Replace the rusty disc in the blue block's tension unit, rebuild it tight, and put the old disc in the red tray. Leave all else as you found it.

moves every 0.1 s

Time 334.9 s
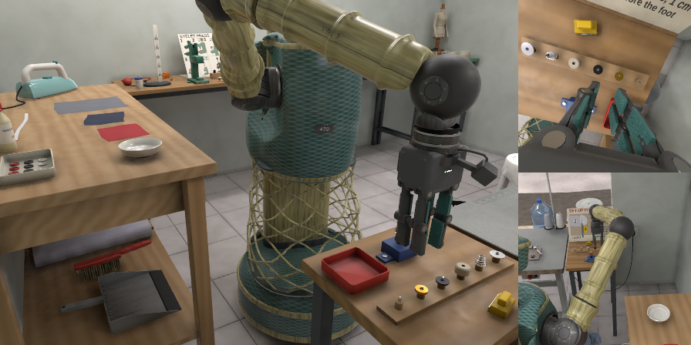C522 R564580387500600499413500451028e481490466

R504485551e484471521
R503489549e486475519
R502497537e491485512
R502506523
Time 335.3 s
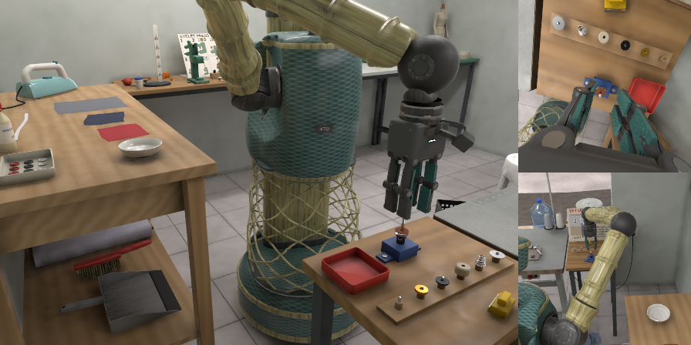C522 R565577405500600499413500451036e475479474

R501509510
R500505503
R500501501501500500500
hold
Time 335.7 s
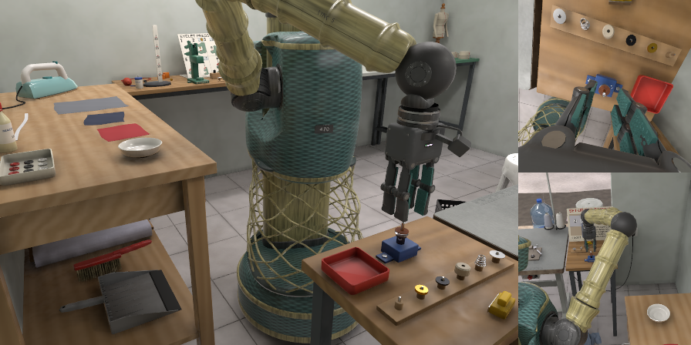C522 R565579406500600500413500451036e475478474

hold
R501508500
R501516500
R500521500
